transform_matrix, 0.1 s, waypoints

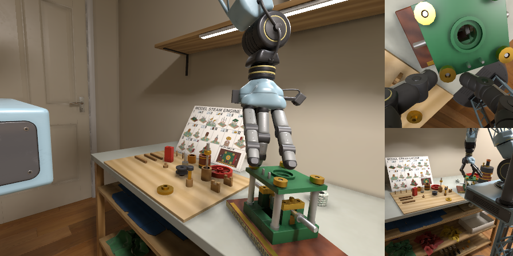R 559 -170 974, -8 -5 -100, -81 -58 9, 30, tips 0 -28 176, 30 125 156, 0 25 178, -30 125 156. Camera 132 -349 1096, 73 66 -15, 68 -74 5
matrix: 0.583 -0.809 -0.075 0.559 -0.812 -0.581 -0.051 -0.170 -0.002 0.091 -0.996 0.974; gripper: 0.030; thumb: 0.000 -0.028 0.176; index: 0.030 0.125 0.156; middle: 0.000 0.025 0.178; ring: -0.030 0.125 0.156

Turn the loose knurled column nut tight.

matrix: 0.954 -0.300 -0.023 0.558 -0.301 -0.950 -0.081 -0.170 0.003 0.085 -0.996 0.975; middle: 0.000 0.026 0.178; ring: -0.030 0.125 0.157
